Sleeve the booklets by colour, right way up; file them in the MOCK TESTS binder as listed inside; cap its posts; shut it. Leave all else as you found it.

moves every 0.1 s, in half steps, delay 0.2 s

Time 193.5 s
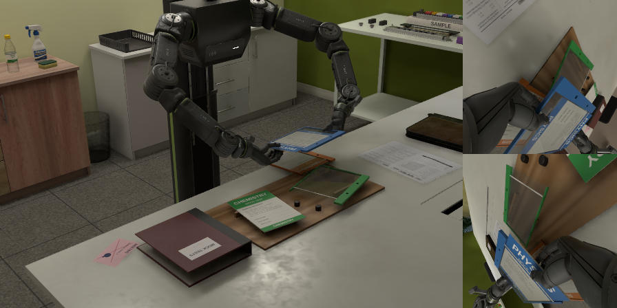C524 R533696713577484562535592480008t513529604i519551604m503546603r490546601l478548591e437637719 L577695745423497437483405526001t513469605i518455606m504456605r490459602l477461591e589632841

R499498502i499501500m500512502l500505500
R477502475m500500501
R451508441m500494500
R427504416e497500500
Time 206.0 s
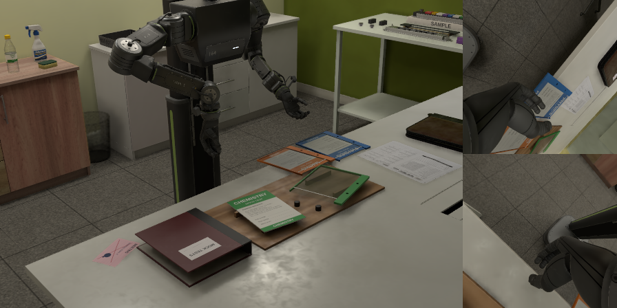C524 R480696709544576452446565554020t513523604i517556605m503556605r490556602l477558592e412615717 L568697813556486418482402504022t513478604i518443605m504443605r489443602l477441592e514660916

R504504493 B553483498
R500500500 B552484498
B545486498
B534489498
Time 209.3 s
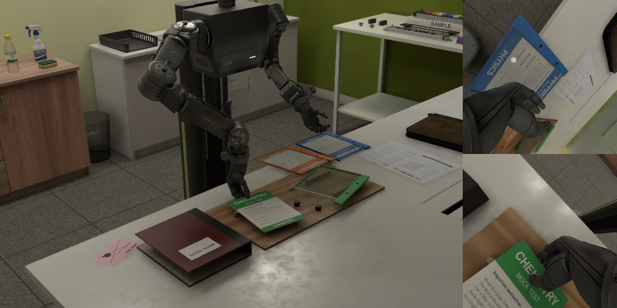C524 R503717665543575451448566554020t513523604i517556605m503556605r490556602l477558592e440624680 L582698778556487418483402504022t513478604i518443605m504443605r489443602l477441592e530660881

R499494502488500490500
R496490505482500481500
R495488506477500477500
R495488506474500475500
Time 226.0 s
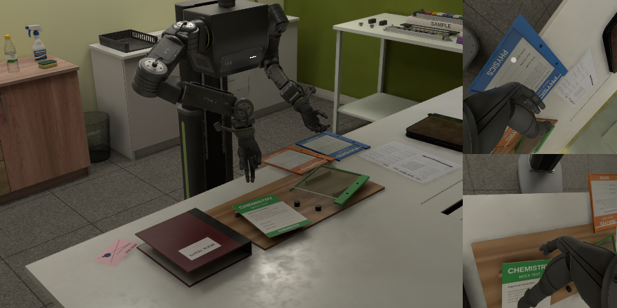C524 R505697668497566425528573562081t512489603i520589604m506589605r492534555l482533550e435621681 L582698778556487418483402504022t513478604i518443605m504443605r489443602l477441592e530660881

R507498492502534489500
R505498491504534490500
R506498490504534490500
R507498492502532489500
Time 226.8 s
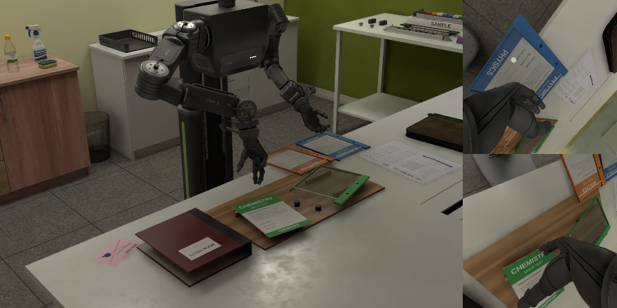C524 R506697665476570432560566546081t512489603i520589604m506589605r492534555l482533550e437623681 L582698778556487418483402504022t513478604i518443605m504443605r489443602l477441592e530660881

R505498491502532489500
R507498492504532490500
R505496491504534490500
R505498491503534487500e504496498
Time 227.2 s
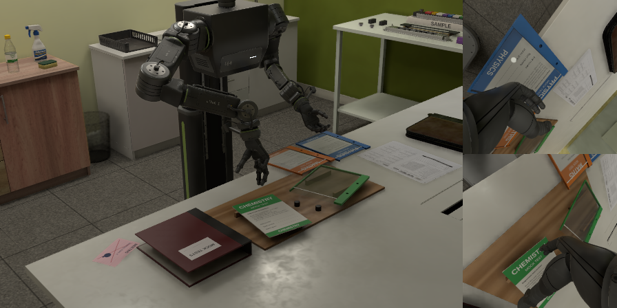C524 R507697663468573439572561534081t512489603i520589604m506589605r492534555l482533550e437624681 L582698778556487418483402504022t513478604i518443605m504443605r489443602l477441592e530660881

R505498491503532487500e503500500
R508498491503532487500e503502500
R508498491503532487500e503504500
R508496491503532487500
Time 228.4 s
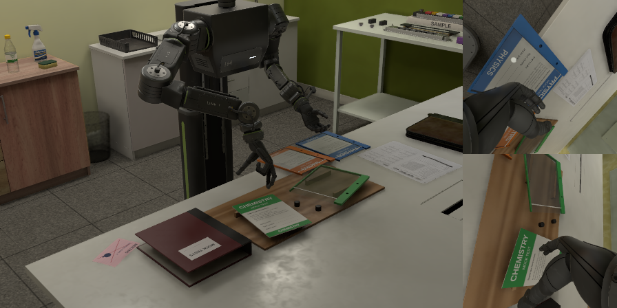C524 R510697658457585469590540486081t512489603i520589604m506589605r492534555l482533550e438626681 L582698778556487418483402504022t513478604i518443605m504443605r489443602l477441592e530660881

R506496490505532485500
R505496491505532485500
R505498491505532485500
R505496491505532485500
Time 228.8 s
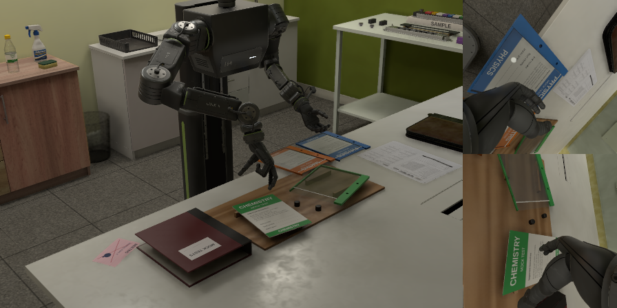C524 R512697656459589479589534470081t512489603i520589604m506589605r492534555l482533550e438627681 L582698778556487418483402504022t513478604i518443605m504443605r489443602l477441592e530660881

R506496490505530485500
R505496491505530485500
R505498491505530485500
R505498491505532485500
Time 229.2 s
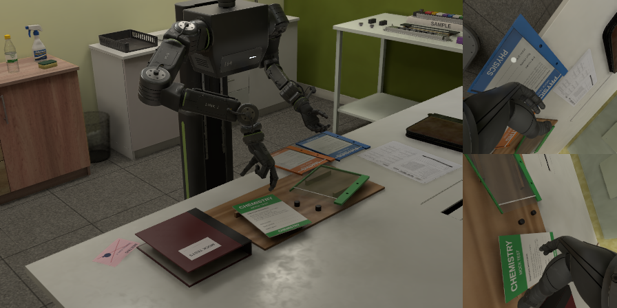C524 R513697655465593491584526452081t512489603i520589604m506589605r492534555l482533550e438628681 L582698778556487418483402504022t513478604i518443605m504443605r489443602l477441592e530660881

R506496490505532485500
R506496490505532485500e500498500
R505496491505530485500
R505496491505530485500
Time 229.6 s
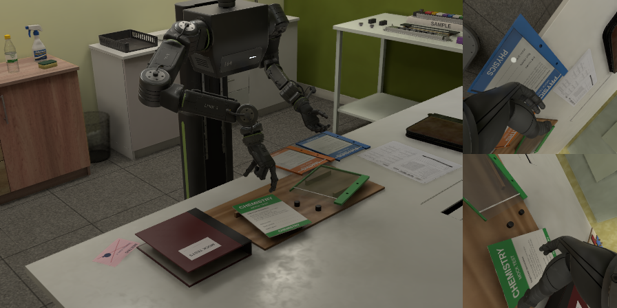C524 R514697653472596499576522439081t512489603i520589604m506589605r492534555l482533550e438629682 L582698778556487418483402504022t513478604i518443605m504443605r489443602l477441592e530660881

R504496490505530485500
R504498490505530485500
R504496490505530485500
R505496491506532484500
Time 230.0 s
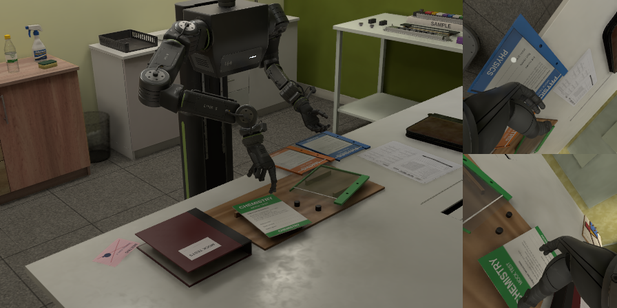C524 R516696651482598507563517425081t512489603i520589604m506589605r492534555l482533550e437630682 L582698778556487418483402504022t513478604i518443605m504443605r489443602l477441592e530660881

R505496491505530485500
R502498494504520490500
hold
hold
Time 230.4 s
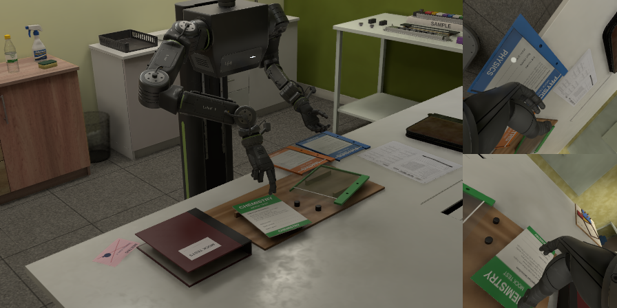C524 R517696649492599512551515415081t512489603i520589604m506589605r492534555l482533550e437631682 L582698778556487418483402504022t513478604i518443605m504443605r489443602l477441592e530660881

hold
R518514470
R536530441
R550540419
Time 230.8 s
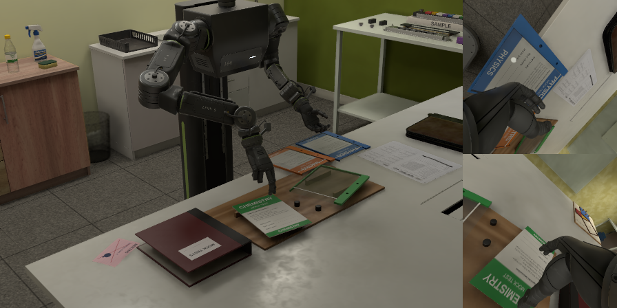C524 R517696649493599513550515415081t512489603i520589604m506589605r492534555l482533550e437631682 L582698778556487418483402504022t513478604i518443605m504443605r489443602l477441592e530660881

R552542413498502499500
R549542413
R545542420
R533540441
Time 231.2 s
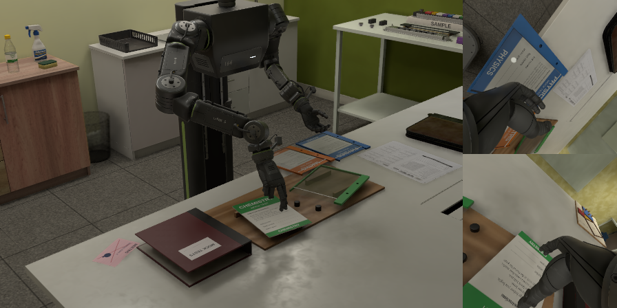C524 R525703635493599514550515415081t512490603i520589604m506589605r492534555l482533550e450635682 L582698778556487418483402504022t513478604i518443605m504443605r489443602l477441592e530660881

R520540465
R507538485
R501536498
R492524512e499504502
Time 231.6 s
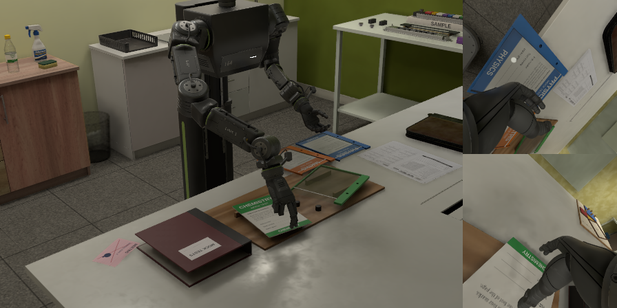C524 R531711625493599514549515414081t512490603i520589604m506589605r492534555l482533550e466639684 L582698778556487418483402504022t513478604i518443605m504443605r489443602l477441592e530660881

R487512524e473498495
R481502531
R481498531
R486498522
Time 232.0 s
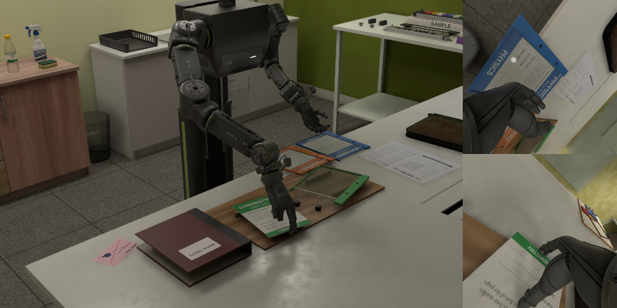C524 R530715627493599512549514414081t512490603i520589604m506589605r492534555l482533550e467640684 L582698778556487418483402504022t513478604i518443605m504443605r489443602l477441592e530660881

R492496512
R502480501
R501462498
R490438518
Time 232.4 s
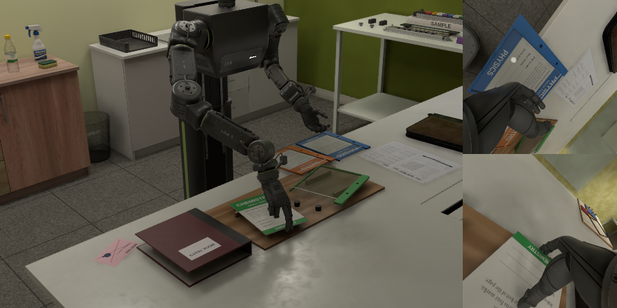C524 R528715630493599512549514414081t512490603i520589604m506590605r492534555l482533550e461640684 L582698778556487418483402504022t513478604i518443605m504443605r489443602l477441592e530660881

R475424541
R463414561
R462416565
R471440549
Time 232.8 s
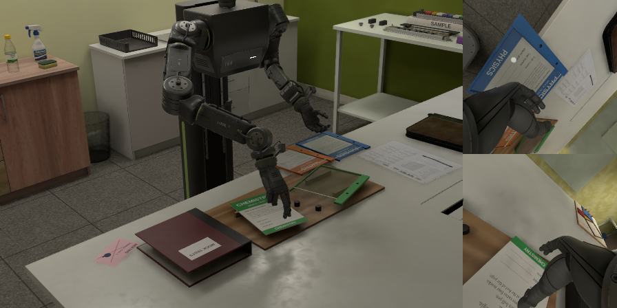C524 R526704634493599512549514414081t512490603i520589604m506590605r492534555l482533550e454636682 L582698778555487418483402504022t513478604i518443605m504443605r489443602l477441592e530660881

hold
hold
hold
hold
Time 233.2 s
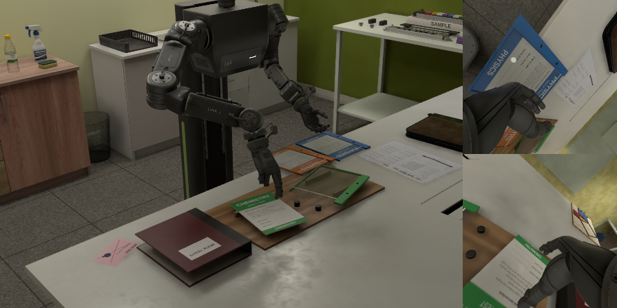C524 R521695641493599512549514414081t512490603i520589604m506590605r492534555l482533550e443631681 L582698778556487418483402504022t513478604i518443605m504443605r489443602l477441592e530660881

R498498506496486507500t500502501i500497501m500497500
R493498508494472513500t500508501i500492501m500491500
R494498510493462518500t500511501i500488501m500488500
R492498509494460519500t500511501i500489500m500488500e504486495
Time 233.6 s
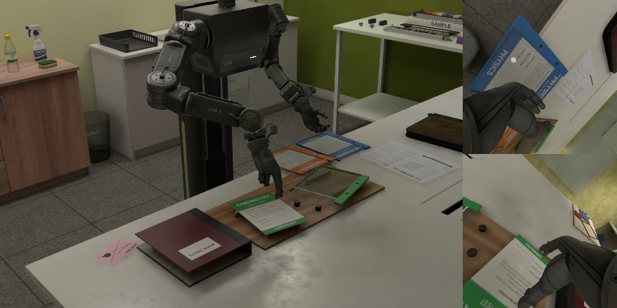C524 R521695642491599511553514416081t512490604i520587605m506588605r492534555l482533550e443631681 L582698778556487418483402504022t513478604i518443605m504443605r489443602l477441592e530660881

R492500509493460520500i500490499m500488500
R492500509491462519500t500505499i500489500m500488500
R491500511491462519500t500504498i500488500m500488500
R492500509493460518500t500508499i500488500m500488500
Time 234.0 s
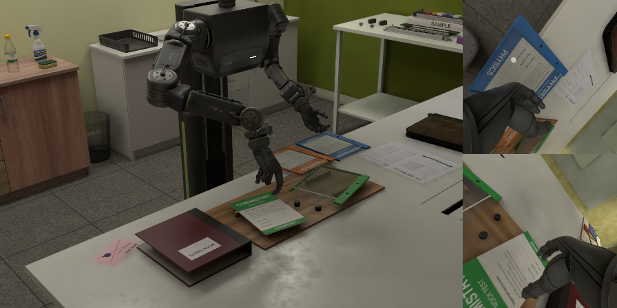C524 R519695643476597502571519432054t513504605i520570605m506570605r492534555l482533550e444629680 L582698778556487418483402504022t513478604i518443605m504443605r489443602l477441592e530660881

R492500509493460518500t500510500i500489500m500490500
R492500509493460518500t500512500i500495500m500495500
R491500508493460518500t500511500i500497500m500497500
R491500508494460519500t500503499i500497499m500497499
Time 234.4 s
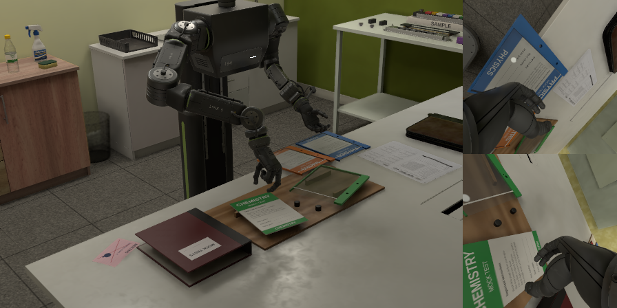C524 R518695644466594490583525451031t513514605i520557605m506557605r492534555l482533550e444628680 L582698778556487418483402504022t513478604i518443605m504443605r489443602l477441592e530660881

R491502508494460519500t501516496i499489497m499490497r500500499l500500499
R491500508493460518500t500503500i500499500m500499500r500500501l500499500
R491500508493460518500t501510498i499497499m500497499r500500499l500500499
R491500508493460518500t500496502i501505502m500505502r500500501l500500501
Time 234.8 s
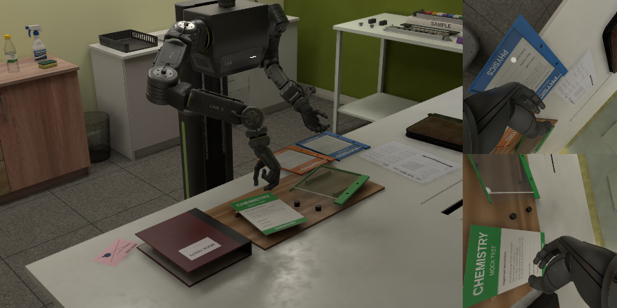C524 R516696644461590479589532469013t513525603i519550604m505551604r492534555l482533550e444627680 L582698778556487418483402504022t513478604i518443605m504443605r489443602l477441592e530660881

R491502508493460518500e503488497
R491500508494460516500
R491500508494460516500i500501500
R491500508496460517500
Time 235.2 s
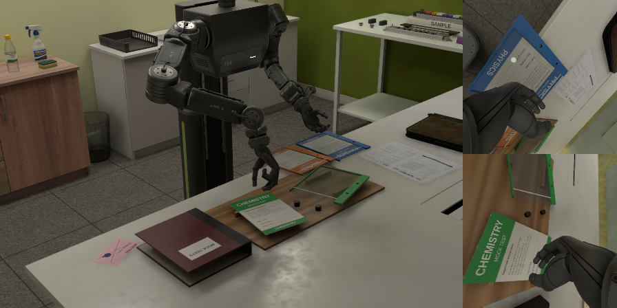C524 R514696645459583463591542492019t513523605i520555606m505555605r492534556l482533551e444625680 L582698778556487418483402504022t513478604i518443605m504443605r489443602l477441592e530660881

R492500506494460516500
R489500506494460516500
R489502506494458516500
R489500506496458517500
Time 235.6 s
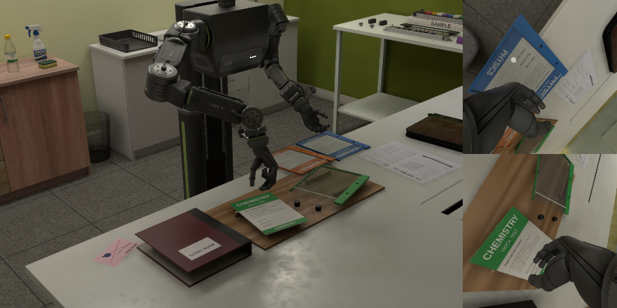C524 R513696645461578451585551513020t513523605i520555605m505556605r492534556l482533551e443625679 L582698778556487418483402504022t513478604i518443605m504443605r489443602l477441592e530660881

R489500506496460517500
R489500506495460515500
R491502508495460515500
R491500508495458515500
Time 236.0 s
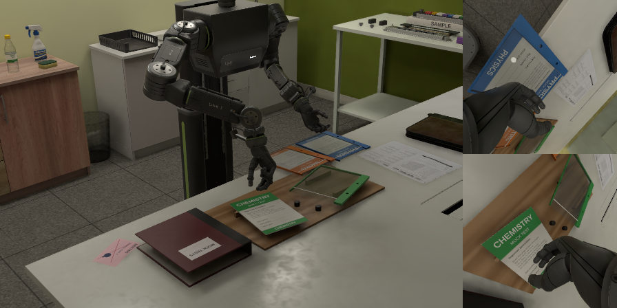C524 R511696646467573441575559530020t513523605i520555605m505556605r492534556l482533551e443624679 L582698778556487418483402504022t513478604i518443605m504443605r489443602l477441592e530660881

R489500506495458515500
R488500505495458515500
R490500505495458515500
R490500505495458515500
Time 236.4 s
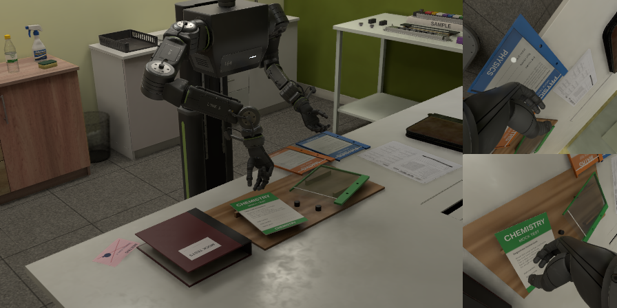C524 R510696646477569431560566546020t513523605i520555605m505556605r492534556l482533551e441623680 L582698778556487418483402504022t513478604i518443605m504443605r489443602l477441592e530660881

R489500506497460516500
R489502506497460516500e496488499
R489502506498458514500
R490500505497458513500
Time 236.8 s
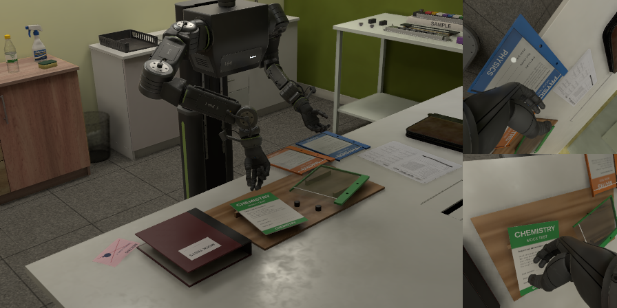C524 R508696647490566425540571557020t513523605i520555605m505556605r492534556l482533551e440622680 L582698778556487418483402504022t513478604i518443605m504443605r489443602l477441592e530660881

R489500506497458513500
R489500506497458513500
R489500506498458511500
R490500505498458511500
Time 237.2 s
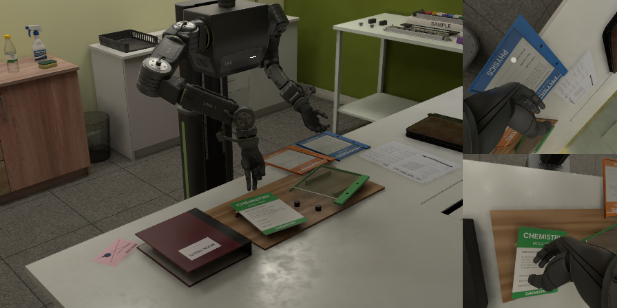C524 R507697648506564423515575564020t513523605i520555605m505556605r492534556l482533551e438621680 L582698778556487418483402504022t513478604i518443605m504443605r489443602l477441592e530660881

R489500506498458511500
R489500506499458513500
R489500506499458513500
R490500505498458511500
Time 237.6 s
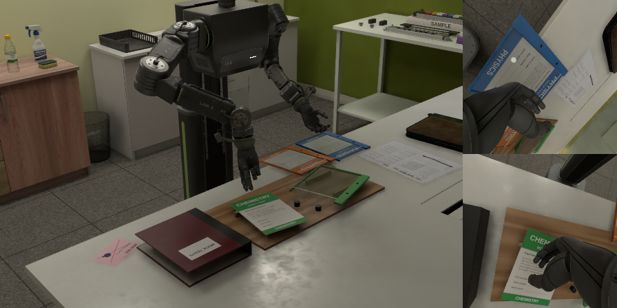C524 R506697648519564426496576565020t513523605i520555605m505556605r492534556l482533551e437620680 L582698778556487418483402504022t513478604i518443605m504443605r489443602l477441592e530660881

R490500505498458511500
R490500505499460510500
R493500505499472507500
hold
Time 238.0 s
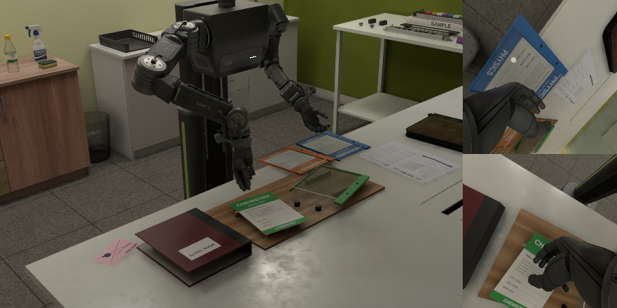C524 R505697649533566432474575560020t513523605i520555605m505556605r492534556l482533551e435619680 L582698778556487418483402504022t513478604i518443605m504443605r489443602l477441592e530660881

hold
hold
B500501499
B499508495
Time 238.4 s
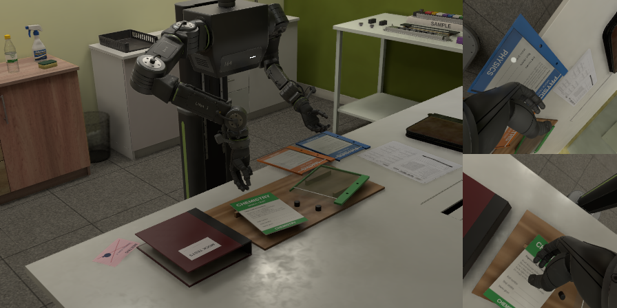C524 R504698650538567436467575558020t513523605i520555605m505556605r492534556l482533551e434619681 L582698778556487418483402504022t513478604i518443605m504443605r489443602l477441592e530660881

B499521487
B498536478
B498547470
R506494508 B498555465
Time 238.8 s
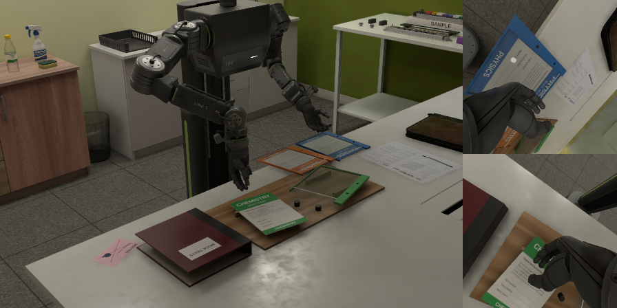C524 R504698652536567435469575559020t513523605i520555605m505556605r492534556l482533551e435619684 L585697779553487416482402504022t513478604i518443605m504443605r489443602l477441592e535660883

B498558463
B498556465
B498549468
B499540474
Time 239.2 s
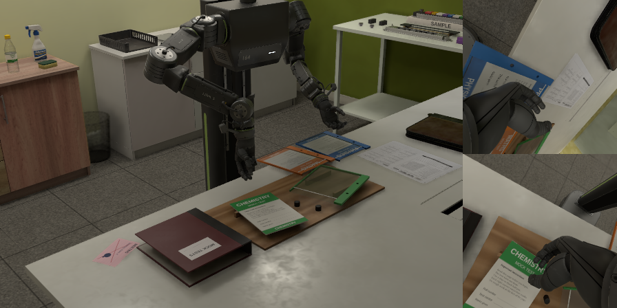C524 R507697668529566431475575561020t513523605i520555605m505556605r492534556l482533551e440619705 L601698785544487411484402506022t513478604i518443605m504443605r489443602l477441592e560660893

B499527482
B499512492
hold
hold
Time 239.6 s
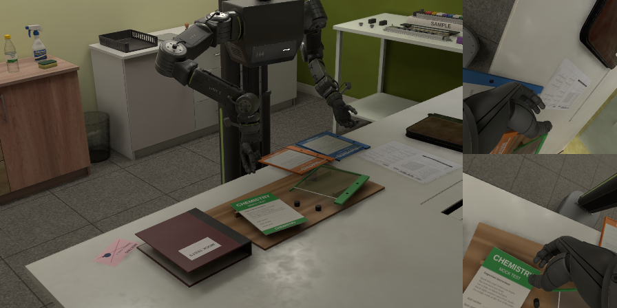C524 R510697678524566429479575563020t513523605i520555605m505556605r492534556l482533551e446619721 L612698788538487408484402508022t513478604i518443605m504443605r489443602l477441592e580660898

hold
hold
hold
hold
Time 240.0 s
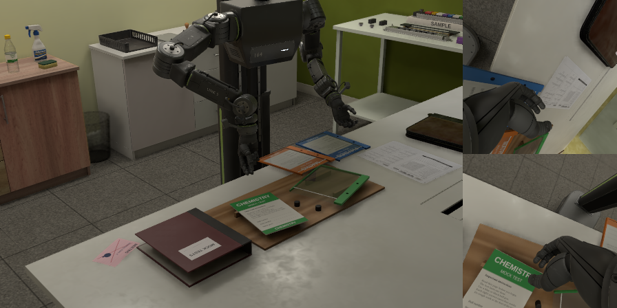C524 R508698677524567429479575563020t513523605i520555605m505556605r492534556l482533551e446619722 L610698787538487408484402507022t513478604i518443605m504443605r489443602l477441592e581660898

hold
hold
R502526491
R506554484
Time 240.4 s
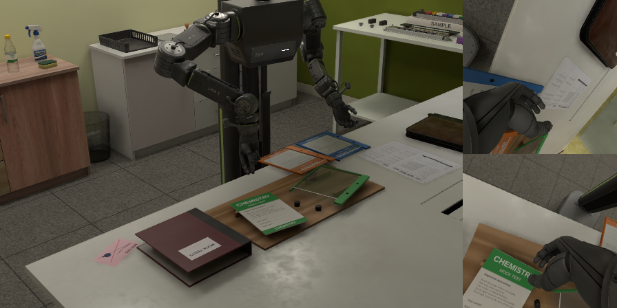C524 R509698677524566429479575563020t513523605i520555605m505556605r492534556l482533551e446619722 L611698787538487408484402507022t513478604i518443605m504443605r489443602l477441592e581660898

R510574477
R510576477
R507566480500498500500
R505550485
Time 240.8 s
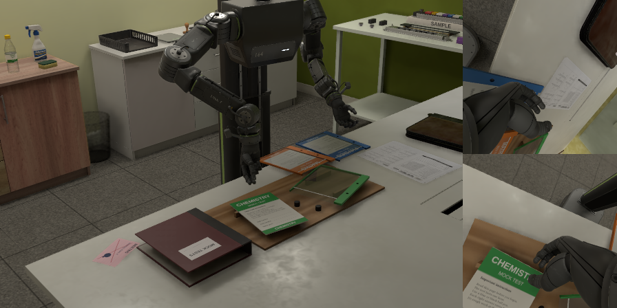C524 R510707674524567429479575563020t513523605i520555605m505556605r492534556l482533551e450622720 L611698787538487408484402507022t513478604i518443605m504443605r489443602l477441592e581660898

R504536490
R504526493
R501516496
hold
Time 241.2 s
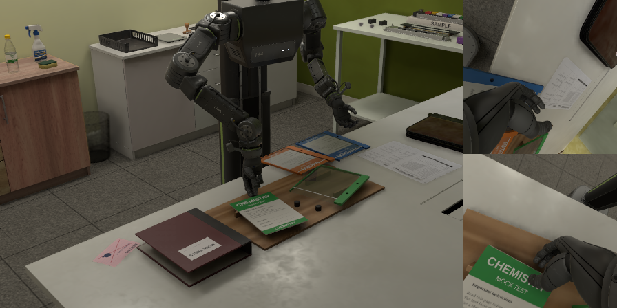C524 R511716671525567430478574563020t513523605i520555605m505556605r492534556l482533551e456628719 L611698787538487408484402507022t513478604i518443605m504443605r489443602l477441592e581660898

hold
hold
R502498491m501504501
R505494485
R507494480m501504501
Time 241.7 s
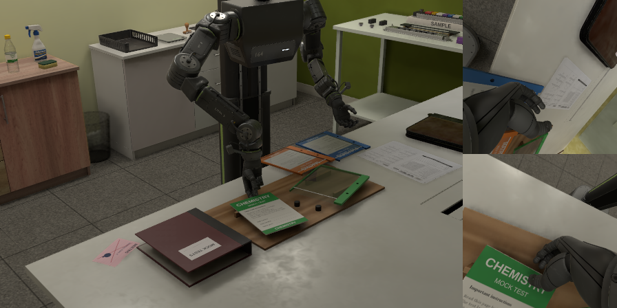C524 R511717671525567430478574563019t513523605i520555605m505553605r492534556l482533551e457629719 L611698787538487408484402507022t513478604i518443605m504443605r489443602l477441592e581660898

R508496475m500503501
R510498474
R508498475
R506498484
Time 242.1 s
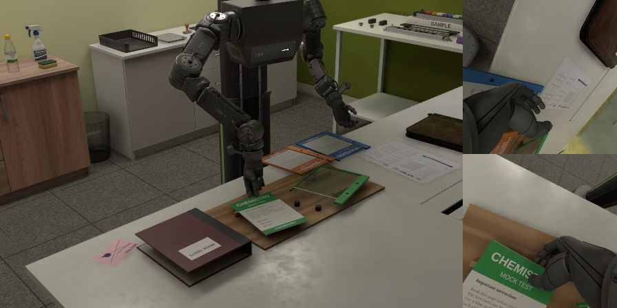C524 R512716668525567430478574563021t513523605i520555605m506557605r492534556l482533551e458629718 L611698787538487408484402507022t513478604i518443605m504443605r489443602l477441592e581660898

R502498491497500500500
R500494500487500497500
R499488504477500493500m500499500
R498486506471500491500m500499500
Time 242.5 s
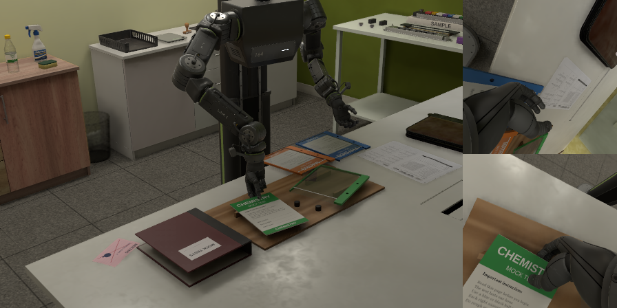C524 R513716664524567430478574563021t513523605i520555605m505557606r492534556l482533551e461630718 L611698787538487408484402507022t513478604i518443605m504443605r489443602l477441592e581660898

R496486507469500489500e472496508
R498490509468500488500
R499492510465500485500m500499500
R499494510462500486500
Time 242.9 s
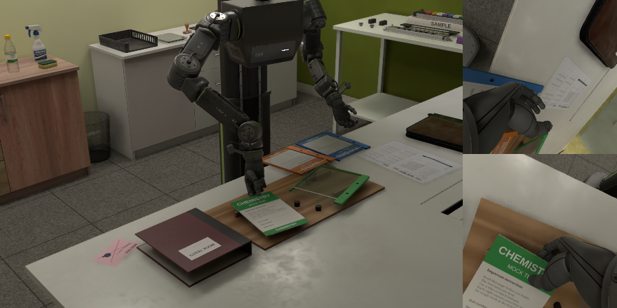C524 R513714664527554420482584551021t513523605i520556605m505556606r492534556l482533551e456629719 L611698787538487408484402507022t513478604i518443605m504443605r489443602l477441592e580660898

R498494509464500487500
R498494509464500487500
R499494507466500487500
R500496506477500490500
